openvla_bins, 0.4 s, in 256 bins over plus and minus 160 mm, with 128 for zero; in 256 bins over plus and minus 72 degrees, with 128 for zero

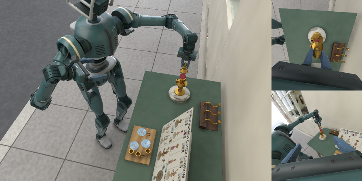R -175 -101 1000, 76 -18 62, 56 66 -50, 110. L 316 -160 1404, 1 66 75, 92 29 -27, 25. Base. Camera 1254, -2 -65 -76

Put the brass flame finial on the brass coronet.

128 128 128 128 128 128 255 128 132 132 128 128 128 38 128 128 128
